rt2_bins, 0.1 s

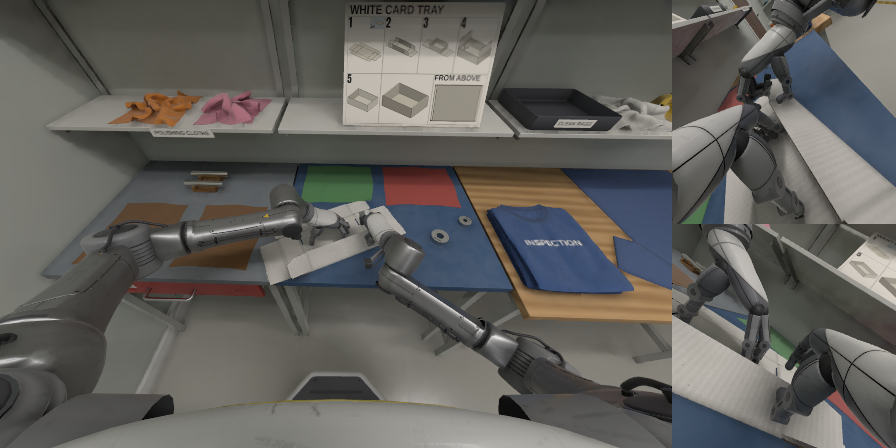R 599 -97 34, 44 14 -89, 84 27 46, 18, tips 17 30 118, 16 81 124, 6 47 80, -11 43 72. L 578 24 17, 3 -2 -100, -30 96 -3, 104, tips 9 8 133, 25 -112 135, 7 -111 135, -11 -113 132. Base. Head 0 50. Camera 123 -1 640, 64 0 -76, 0 -100 0

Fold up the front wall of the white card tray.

0 128 128 128 128 128 128 172 127 126 128 128 128 128 128 128 128 128 128 128 128 128 128 128 128 128 8 128 128 128 128 128 128 128 128 128 128 128 128 128 128 128 128 128
